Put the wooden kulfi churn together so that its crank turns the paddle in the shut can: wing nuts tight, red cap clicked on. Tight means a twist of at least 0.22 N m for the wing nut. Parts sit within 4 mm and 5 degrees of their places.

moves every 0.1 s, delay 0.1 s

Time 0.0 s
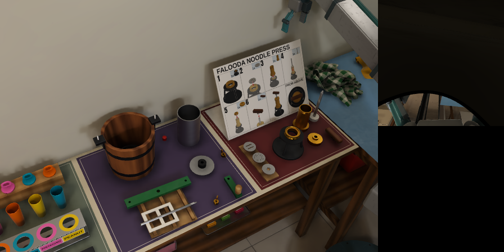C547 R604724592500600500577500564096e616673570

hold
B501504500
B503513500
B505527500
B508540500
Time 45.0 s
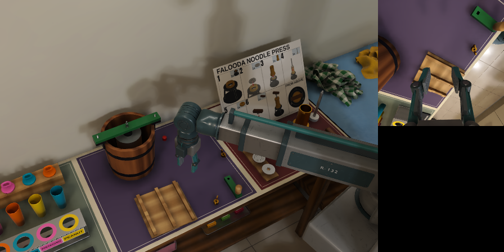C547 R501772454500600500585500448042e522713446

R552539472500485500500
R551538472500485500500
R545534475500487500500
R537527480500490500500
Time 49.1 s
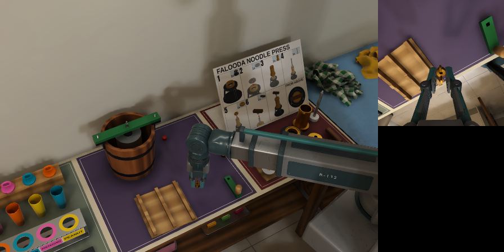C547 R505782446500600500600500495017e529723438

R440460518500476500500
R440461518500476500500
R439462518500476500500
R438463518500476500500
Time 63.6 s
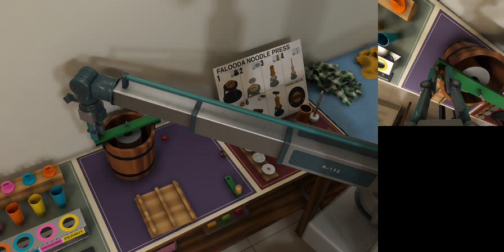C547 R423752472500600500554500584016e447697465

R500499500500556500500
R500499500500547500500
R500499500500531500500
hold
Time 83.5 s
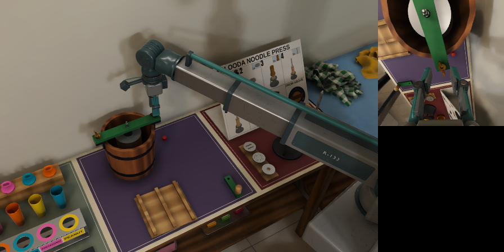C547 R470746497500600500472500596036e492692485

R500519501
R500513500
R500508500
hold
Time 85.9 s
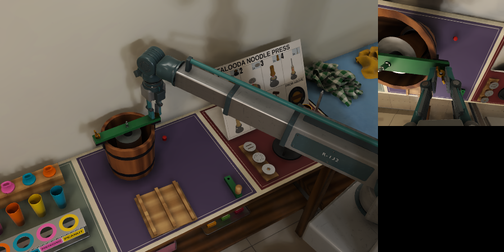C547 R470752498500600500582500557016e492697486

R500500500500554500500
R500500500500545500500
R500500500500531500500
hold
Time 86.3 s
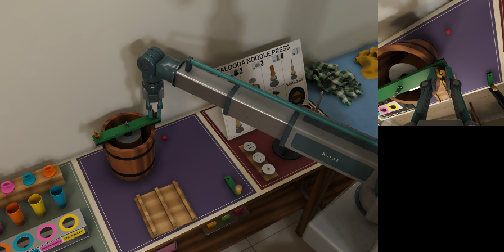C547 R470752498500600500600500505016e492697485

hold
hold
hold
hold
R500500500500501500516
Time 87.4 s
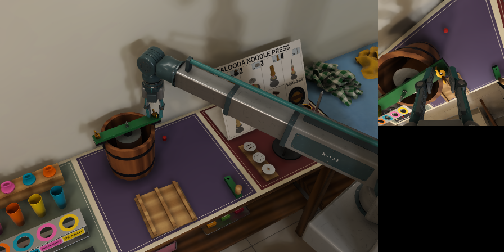C547 R470752498500600500600500494032e492697485

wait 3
R500486500
R501474499500500499514
R508469496500499499500
R518474491500497500500
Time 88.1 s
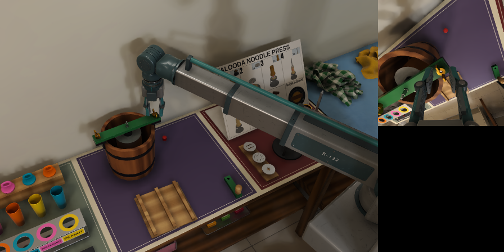C547 R470749498500600500600500494032e492695485

R532487484500494500500
R544500478500492500500
R552515474500490500500
R554527474500489500500
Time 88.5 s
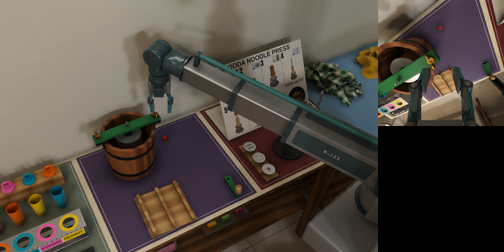C547 R478743494500600500600500499046e499690481

R554535474500489500500
R553538474500489500500
R553540474500489499500
R553540474500488500500
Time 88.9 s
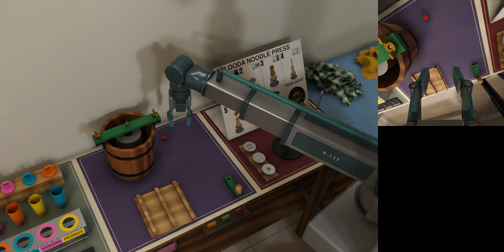C547 R495752485500600500599500511046e516698473

R553540474500488500500
R553539474500488500500
R553539474500489500500
R553540474500489499500
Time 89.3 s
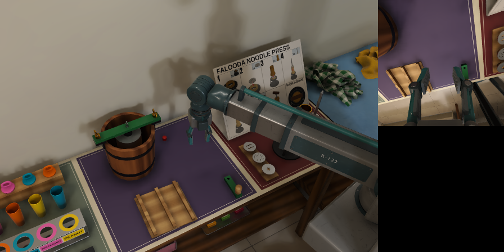C547 R511765477500600500597500524046e533709464

R552540474500489500500
R551538475500489499500
R545533478500490500500
R537527482500492500500
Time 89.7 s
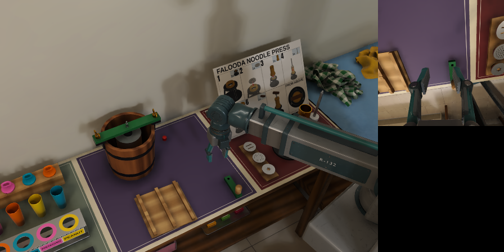C547 R527778468500600501594500535046e549720455

R524517488499494500500
hold
R504503498
R501501500500500500500
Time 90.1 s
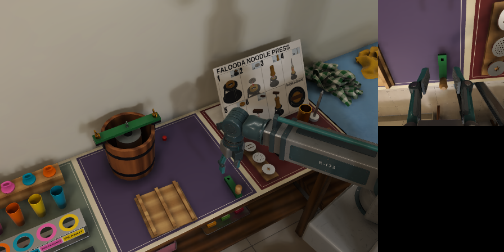C547 R537785464500600500591500542046e558725451

hold
hold
hold
R501514500
R501528501
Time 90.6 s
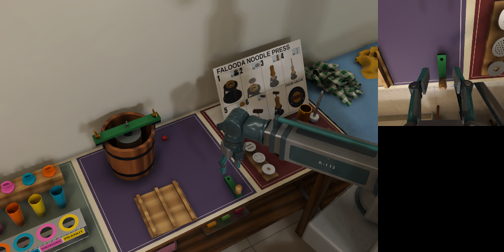C547 R537785464500600500591500542046e558725451

R502541501
R501544501
R501539501
R500530500
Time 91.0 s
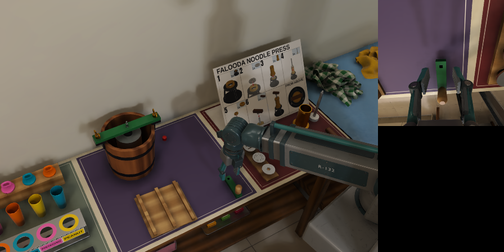C547 R538797464500600500591500542046e558733451

R500518500
hold
hold
hold
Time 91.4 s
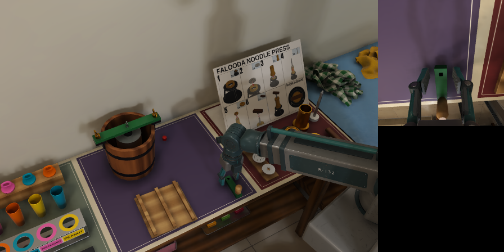C547 R538803464500600500591500542046e558739451

hold
R500500500500500500460
R500500500500500500460
R500500500500500500460
R500500500500500500460
R500500500500500500465
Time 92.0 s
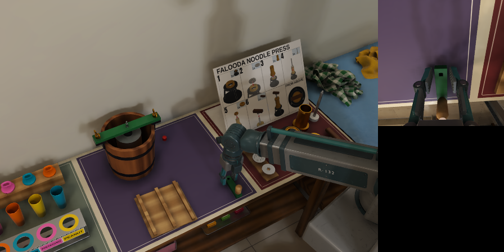C547 R537803464500600500591500542029e558739451

hold
hold
hold
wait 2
R499488500
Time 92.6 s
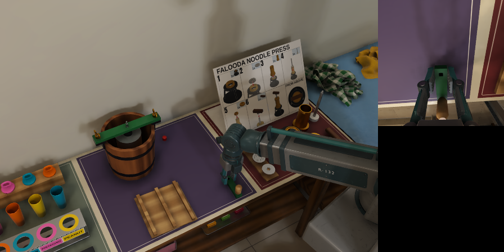C547 R538803464500600500591500542024e558739451

R496477501500499500500
R487468502500494500500
R476467503500487500500
R465468504500480499500
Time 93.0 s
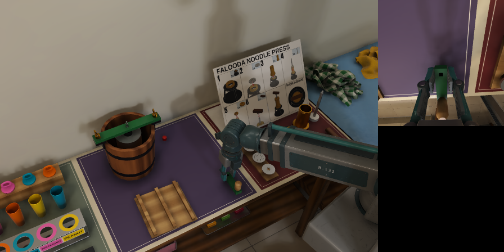C547 R536796464500600500589500545024e557735451

R458469505500477500500
R455470505500475500500
R454470506500475500500
R454470506500474500500
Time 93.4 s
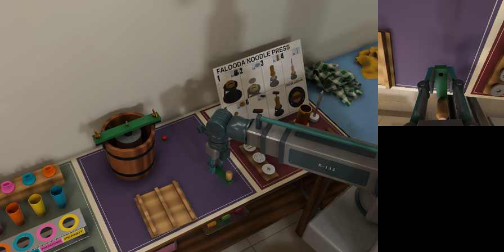C547 R523786466500600500576500565024e546728453

R453470506500474500500
R453470506499474500500
R453471505499474500500
R453471505500474500500
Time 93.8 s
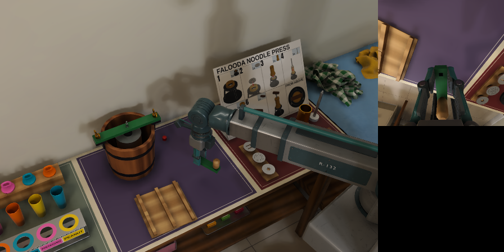C547 R508777468500600500554500584024e532720456

R453471505500475500500
R453471506500475500500
R453471506500475500500
R452472506500474500500
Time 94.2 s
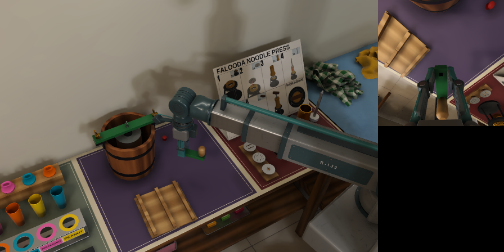C547 R494768470500600500529500596024e518712459

R452472506500474500500
R452472506500474500500
R453472506500474500500
R453471505500474500500
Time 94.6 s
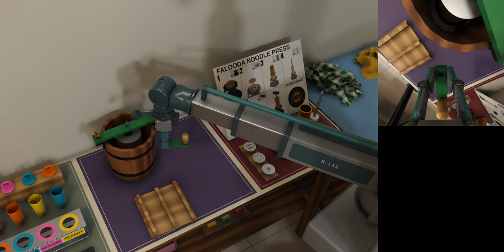C547 R479759472500600500501500600024e503705462

R453471505500475500500
R452471506500475500500
R453472506500475500500
R456474506500476500500
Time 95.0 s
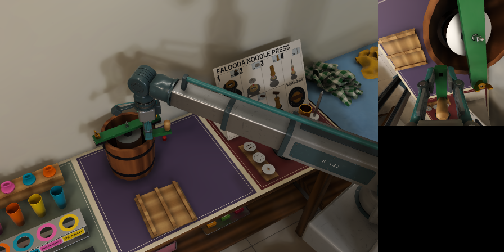C547 R464750474500600500473500596024e488697464

R462477505500479500500
R474484503500486500500
hold
hold
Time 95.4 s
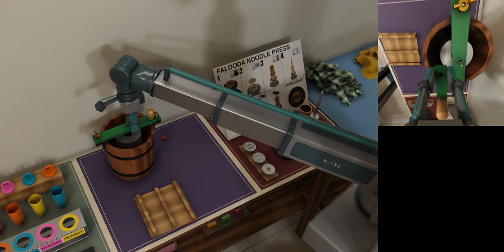C547 R452743476500600500454500589024e476690466

hold
hold
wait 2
R493501512
R486502523
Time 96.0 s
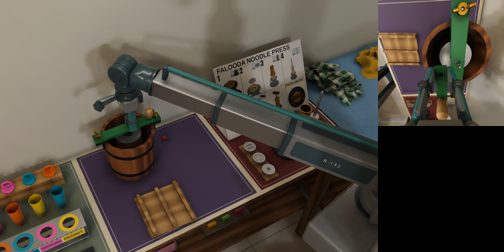C547 R452743476500600500453500588024e475690466

R483505528
R485507524
R491509515
R496509508
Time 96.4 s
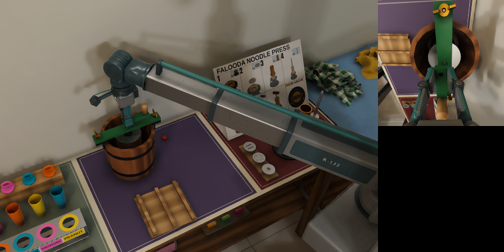C547 R447745484500600500453500588024e470691473

R499507503
R500504501
hold
hold
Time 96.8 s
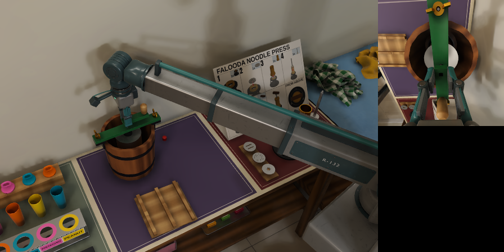C547 R447747485500600500453500588024e469693475

hold
R500501500
R500503500
R500504500
R500505500
R500506500
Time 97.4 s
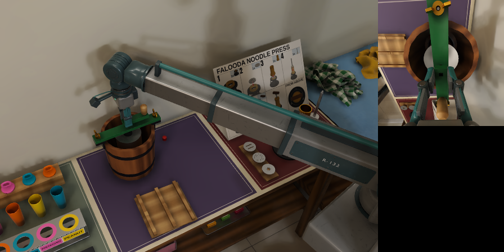C547 R447748485500600500453500588024e469694475

R500506500
R500506500
R500506500
R500506500
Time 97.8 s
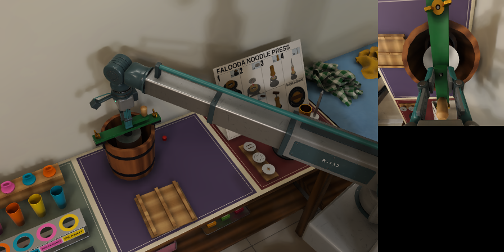C547 R447750485500600500453500588024e469695475

R500507500
hold
R500503500
hold
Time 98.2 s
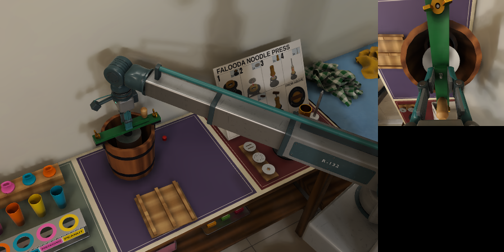C547 R447751485500600500453500588024e469697475

hold
R500502500500500500514
hold
hold
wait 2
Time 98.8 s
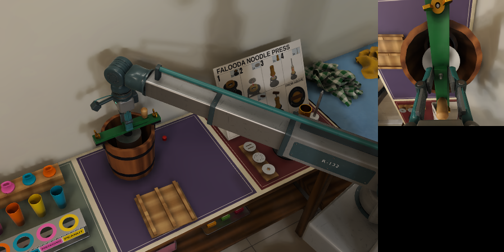C547 R447752485500600500453500588036e469697475

hold
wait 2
R500484500
R501468501499499500493
R506455507499497501500
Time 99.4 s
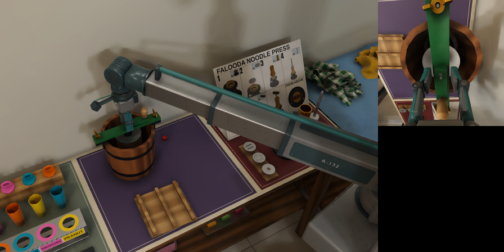C547 R447751485500600500453500588038e469697475

R513453514499494501500
R523460524499492501500
R531470532499491501500
R539485541499490501500
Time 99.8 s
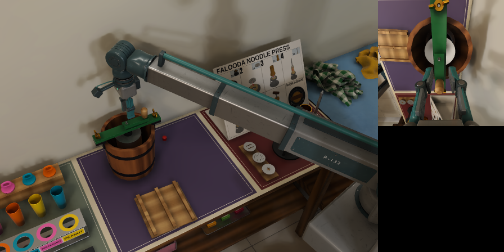C547 R450738488499600500448500586031e473685478

R543500546499489501500
R543514546500489501500
R540526542500489501500
R534538536500489501500
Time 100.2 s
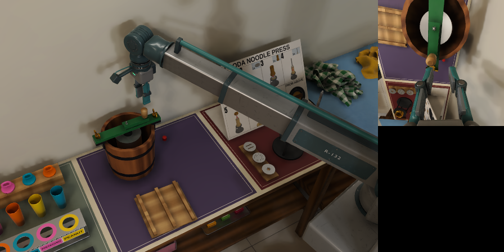C547 R463735501498600498439500579031e485683490

R529549530499489501500
R523559524499489501500
R518566519499488501500
R513570513499488501500
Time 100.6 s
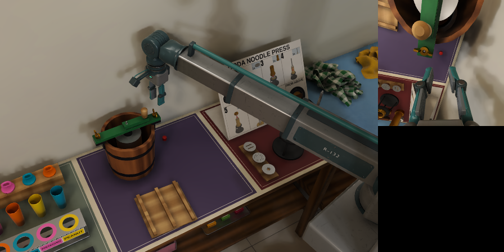C547 R473749512497600497430500571031e495695499

R509572509499488501500
R506573506499488501500
R503572503499488501500
R502564501499489501500
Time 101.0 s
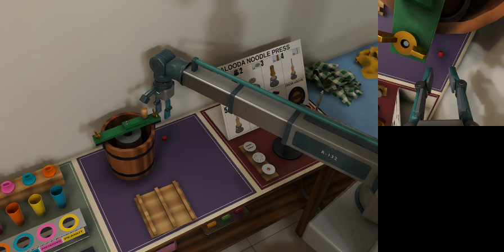C547 R476771515497600495421500562031e498714503

R501552500499491501500
R500534500
hold
hold
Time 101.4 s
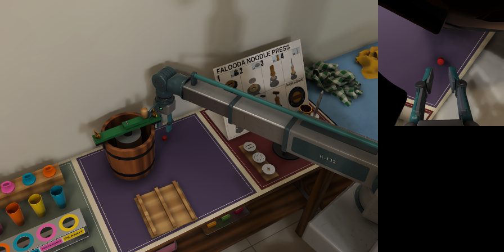C547 R477789516496600494415500553031e499730504

hold
hold
R501509500
R501519499
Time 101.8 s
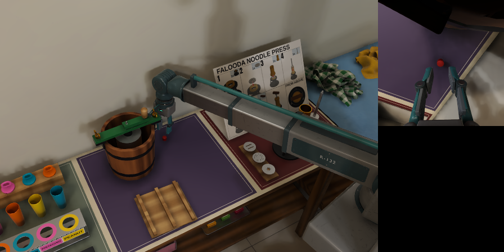C547 R477791516496600494415500552031e499732504

R501527499
R500529499
R500526499
R500520499
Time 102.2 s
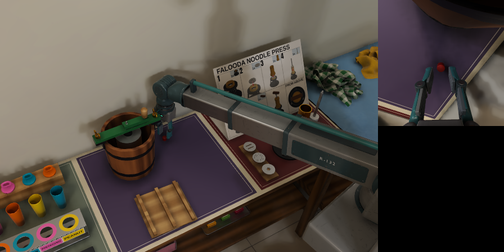C547 R477799515496600494415500552031e499737504

R500512499
hold
hold
hold
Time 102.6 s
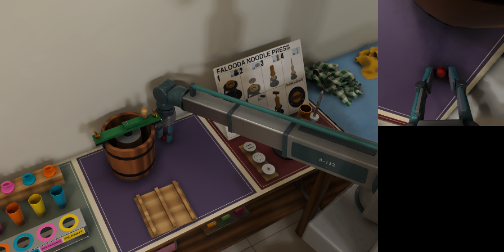C547 R477803515496600494415500552031e499742504

hold
R500500500500500500469
hold
hold
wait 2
